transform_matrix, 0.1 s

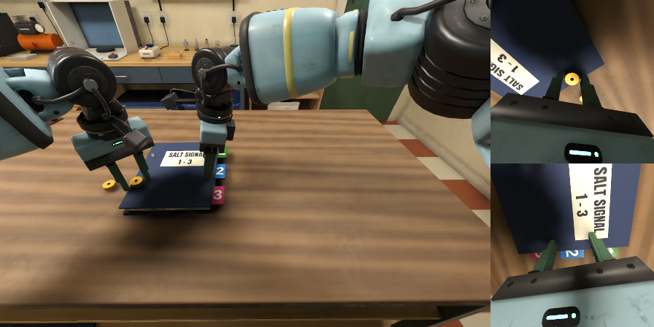R 598 4 41, 2 21 -98, 100 -4 1, 60. L 569 157 44, 0 0 -100, -51 86 0, 33. Base. Head -11 41. Camera 235 -16 345, 74 -14 -66, -19 -98 0
right matrix: 0.034 0.999 0.019 0.598 0.976 -0.037 0.214 0.004 0.215 0.011 -0.977 0.041; gripper: 0.060
left matrix: -0.860 -0.511 -0.001 0.569 -0.511 0.860 0.004 0.157 -0.001 0.004 -1.000 0.044; gripper: 0.033
base: 0.000 0.000 0.000
head: -0.191 0.716

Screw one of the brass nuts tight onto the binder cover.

right matrix: 0.033 0.999 0.021 0.599 0.976 -0.036 0.213 0.004 0.214 0.013 -0.977 0.039
left matrix: -0.534 -0.845 -0.003 0.569 -0.845 0.534 0.003 0.157 -0.001 0.004 -1.000 0.044
